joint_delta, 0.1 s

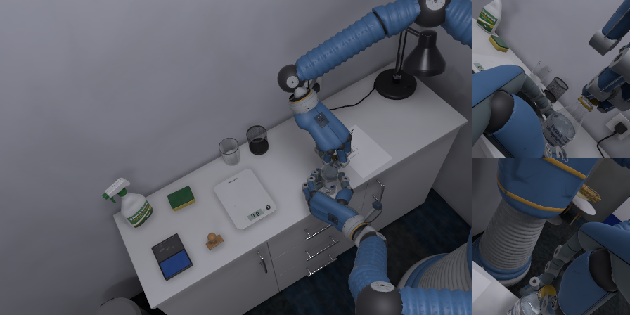R joints 110 20 49 66 -23 -86 -119, 656 -165 236, -1 0 -100, -82 58 1, 22, tips 26 51 198, 41 97 200, 11 100 200, -19 67 96. L joints 91 13 39 102 -35 52 38, 655 -152 109, 10 -93 -34, -99 -11 0, 53, tips 27 -34 198, 36 -114 200, 7 -113 200, -22 -108 194. Torso joints 325. Camera 570 609 1425, 28 -49 -83, -95 -28 -15

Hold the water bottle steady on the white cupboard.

R496499499499499503498485t500505499i500498499m500498500r500500500 L500500500500500499501485t503466492i500522495m500511497r500504499
